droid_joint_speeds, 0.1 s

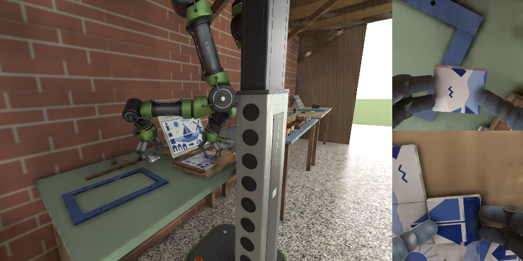R joints -90 -21 103 -40 -84 -85, 150 13 25, -1 0 -100, -100 0 1, 42, tips 0 -30 129, 12 30 131, -12 30 131. L joints 39 -24 114 38 -105 71, 274 294 78, 0 0 -100, 26 -96 0, 42, tips 0 29 129, 12 -30 131, -12 -30 131. Torso joints 753. Base. Camera -388 720 358, 65 -73 -21, -75 -66 -3

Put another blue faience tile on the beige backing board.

[0.05, 0.02, -0.02, 0.00, 0.03, -0.04, 0.78, 0.000, 0.000, 0.000, 0.000, 0.000, 0.000, 0.000, 0.000, 0.000, 0.00, 0.00, 0.00, 0.00, 0.00, 0.00, 0.78, 0.000, 0.000, 0.000, 0.000, 0.000, 0.000, 0.000, 0.000, 0.000, 0.000, 0.000, 0.000, 0.00]
